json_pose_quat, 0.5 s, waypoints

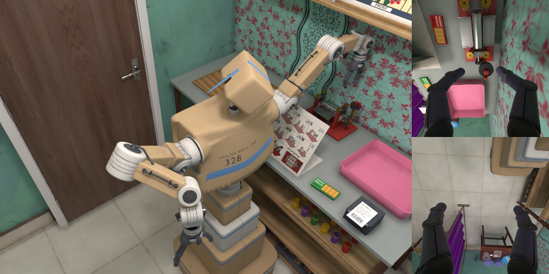R 274 -383 229, 0 0 -100, 0 100 0, 126, tips 0 -74 146, 0 74 147. L 42 779 302, 0 0 -100, 1 100 0, 60, tips 0 38 146, 0 -38 147. Base. Camera 779 -690 1345, -58 42 -69, 60 80 -2
{"right": {"position": [0.274, -0.383, 0.229], "rotation": [0.001, 0.000, -1.000, 0.000], "gripper": 0.126, "thumb": [0.000, -0.074, 0.146], "index": [0.000, 0.074, 0.147]}, "left": {"position": [0.042, 0.779, 0.302], "rotation": [0.000, 0.007, 1.000, -0.001], "gripper": 0.060, "thumb": [0.000, 0.038, 0.146], "index": [0.000, -0.038, 0.147]}, "base": [0.000, 0.000, 0.000]}

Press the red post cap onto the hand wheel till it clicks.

{"left": {"position": [0.096, 0.796, 0.219], "rotation": [0.000, 0.042, 0.999, 0.001], "gripper": 0.072, "thumb": [0.000, 0.045, 0.146], "index": [0.000, -0.044, 0.147]}}
